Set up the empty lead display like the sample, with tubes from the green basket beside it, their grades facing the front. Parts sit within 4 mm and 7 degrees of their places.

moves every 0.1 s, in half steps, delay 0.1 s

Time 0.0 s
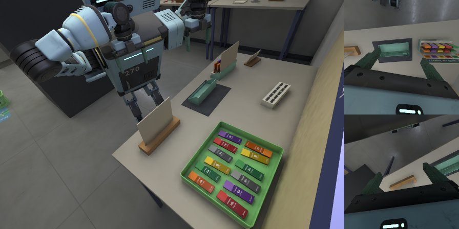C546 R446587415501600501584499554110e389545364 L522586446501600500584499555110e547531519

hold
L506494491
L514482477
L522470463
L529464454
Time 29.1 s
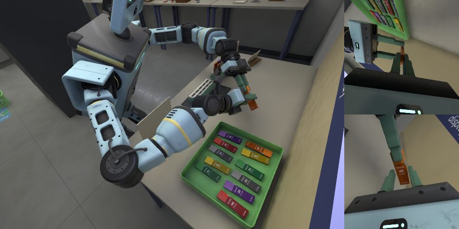C546 R564609366585534540548418468038e455596298 L562605374523547415585533542008e515583489

R499500498 L500500500
R487494494 L505502503
R476492489498498501497 L510504511501502498500
R475506485487488511500 L488504530508512492500
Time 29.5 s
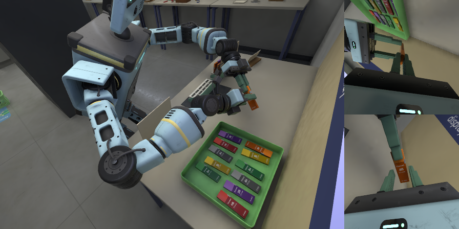C546 R561608365585535540548418469037e453595297 L564605375523547415585533541008e515584490

R481522485474478520500 L462504548517520484500
R483528485467470524500 L448502563523526477500e499470564
R481532485462466527500 L438502568528530474500
R479532484461464529500 L434502569528530474500
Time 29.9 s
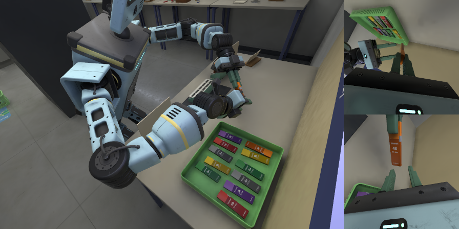C546 R557614360566561544566425504035e454587296 L551606389516559421596510526008e515579502

R476534481461464531500 L431506571528532474500
R477532477459464530500 L431504571530532473500
R480532476459464528500 L430502570530532473500e487460550
R480532476459464528500e524494517 L428504568528532474500e483460547
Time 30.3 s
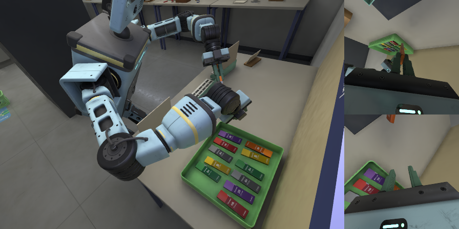C546 R552622355539585536574448542035e461584300 L536606404512572432599487503008e512572515

R478530473459466530500e544482530 L426506567528532474500e480462544
R481528472459466530500e545478533 L426504567530532473500
R479528472459466530500e543482534 L424506569530532473500
R479526472461468529500e542482536 L431512556530534473500
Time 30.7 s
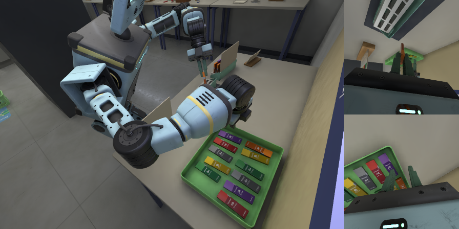C546 R548627350515597518569477569035e470580307 L522607417513582444594471480008e508564524

R482524473464470526500 L442526538530534473500
R489516478474478518500 L461532512528530474500
R494508490487490509500 L482534491524524480500
L496526484516516488500
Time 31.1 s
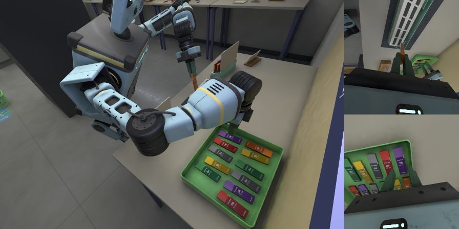C546 R545630346499600500558501581035e476578312 L514614420518589459579462452008e508560520

L500512492
hold
L499500502
L498500499500500500500
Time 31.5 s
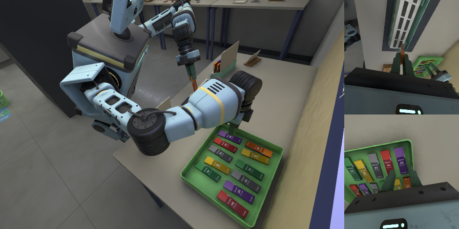C546 R545630346500600500558500581035e476578312 L514615420518590460578462450008e508560518

hold
hold
hold
R502512501511500490500 L501508498
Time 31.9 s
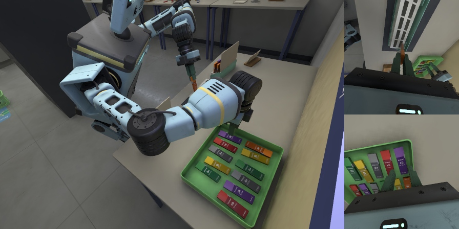C546 R545630346500600500559500581035e476578312 L513615419518590460578462450008e508559518

R502524499523500483500 L501516496501500498500
R499536496523500483500 L501518496
R501542498516500488500 L500514500
R502544501508500494500 L498506506
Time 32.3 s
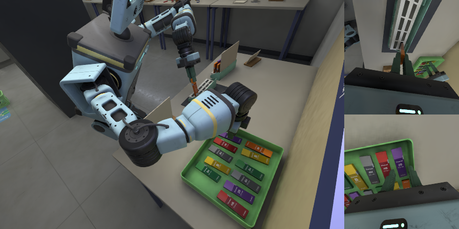C546 R545639346511598515558482580035e469584306 L513618419519590460577461450008e509561517

R501542502 L500500506502500501500
R500530500 L505498495514502508500
R498516499498500501500 L513500483527504515500
R501508498495500505500 L514504473533506517500
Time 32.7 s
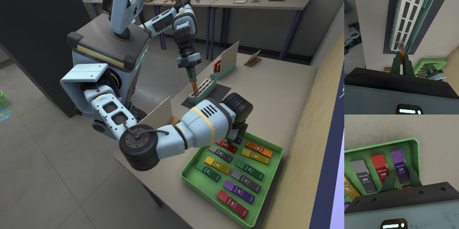C546 R545643346511598515557482580035e469587306 L515618418513594469579471445008e510560511

R501510498489500510500 L512510472535506516500
R499510498482500512500 L509520475534504511500
R499510496482500514493 L506528479531502508500
R499506496487500509500 L504528485524500504500e498502439
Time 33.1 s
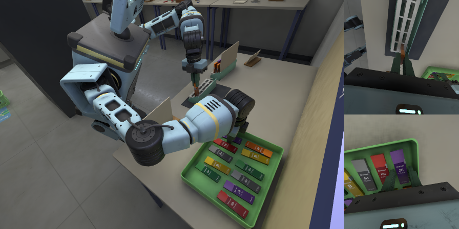C546 R545644346502600503559496581029e474585310 L517623412502600496579496438008e511560493

R499504498495500503493 L503522490514500502500e497500458
L501512496506500500500
R498504499500500500493
R500504500499500502504
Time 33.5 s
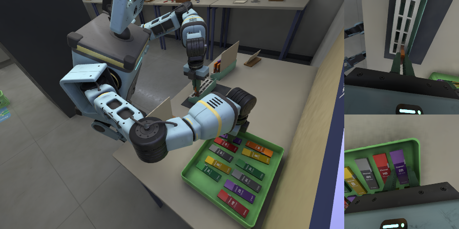C546 R545644345502600502559497581028e475585311 L517625412502600500579499438008e511560487

hold
hold
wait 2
L500500500500500500505
hold
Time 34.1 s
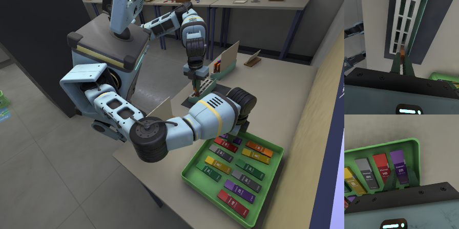C546 R545644345502600502559497581028e475585311 L517625412502600500579498438012e511560488

hold
hold
R499484502502502499500 L505486495497496503500
R499450502508506494500 L513460489492490506500
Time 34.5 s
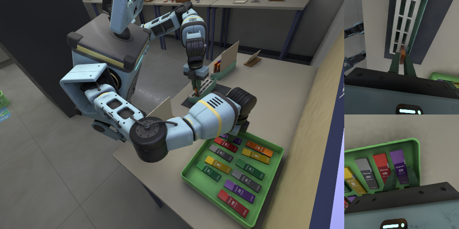C546 R545644346502600503559497581028e475585311 L517624411501600499579499439013e511560488

R505424505518516488500 L524450480481480507500
R511424513528526481500 L537464469470468511500
R519438524535530476500e461492469 L548478461462460517500
R524454527538532475500e462500471 L553482458462458519500e508526523
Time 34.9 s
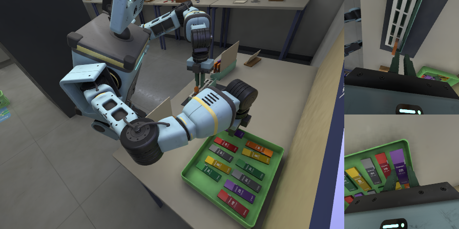C546 R547630348515598517568478570028e468582305 L523616406496598483589495454013e512563492

R525464530538532473500e464510474 L553480458462458517505
R525470531538532473500 L553478456461458514500
R525474531538532473500 L553480458460458516500
R527472530538532473500 L554478461460458516500
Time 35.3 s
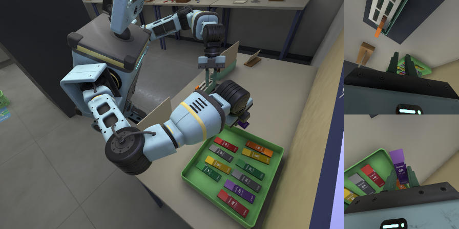C546 R553621355543582538574444537028e461584300 L536612396495587450599500490018e513568496

R528472528538532473500 L556478461460458516500
R528470528538532473500 L556476461460458516500e503524511
R526470526536534472500 L556476461462458517500
R527470524536534472500 L558476462462458517500
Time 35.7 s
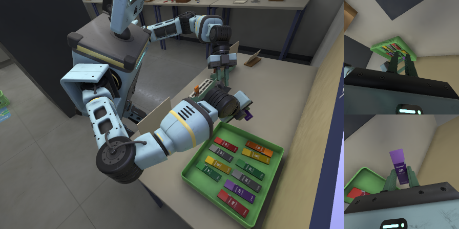C546 R558616360564562545567426506028e456587297 L547607389503571430598511516018e514574498

R525474523538532475500 L555480463462460517500
R523470521536530474500 L557478464460460516500
R516476517526522480500 L547490463470468513500e500510484
R509488506513510491500 L532506459484482506500e499506467
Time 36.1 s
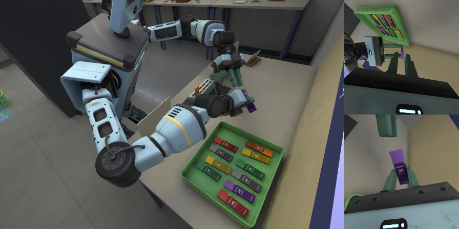C546 R563610365583537541550418472028e455594298 L559603381519550416587531538018e515578496

L517512461
L507510475498498499500
L502508492500500500493
hold
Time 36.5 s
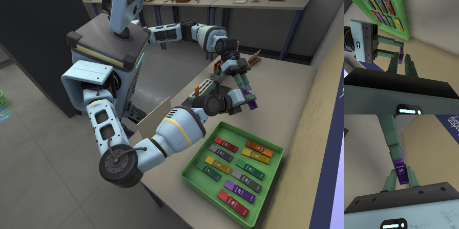C546 R564609366585534540548418468028e455595298 L563605375523547415585534541018e514580490

L500498500500500500493
L502500501500500500496
R498500499
R498500501500500500500 L502500501501500498497
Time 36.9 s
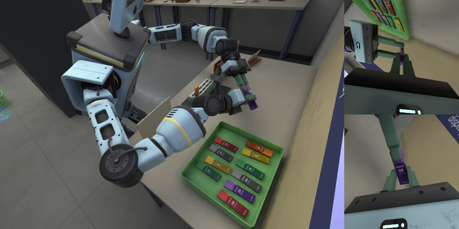C546 R564609366585534540547418468028e455595298 L562605375522547414585534540009e515581490

R498500501500500500510
hold
hold
hold
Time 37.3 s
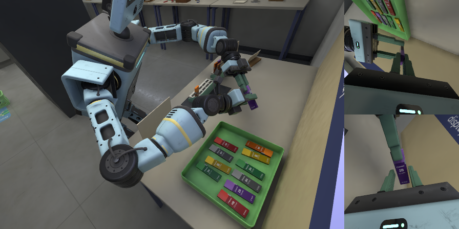C546 R564609366585534540547418468038e455595298 L563605375522547414585534541008e514580490

R493498496 L503502503
R480492490 L511506505
R477498484495494505497 L503504519505504497500
R488512476482484512500e489452489 L478498542513514489500
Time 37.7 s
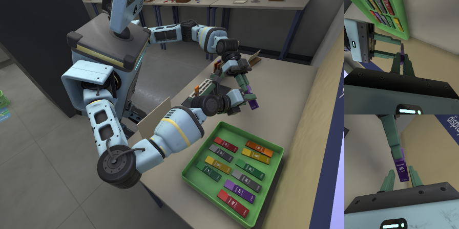C546 R560608364584536541549418470035e452593296 L563606376522548415586532540008e515581491

R498520470474478518500e503450497 L463492561518522480500
R499524467470474521500e510464503 L455492569523526477500
R497528464467470522500 L448490571525528476500
R496530460467468524500 L444490572528528474500e492464562
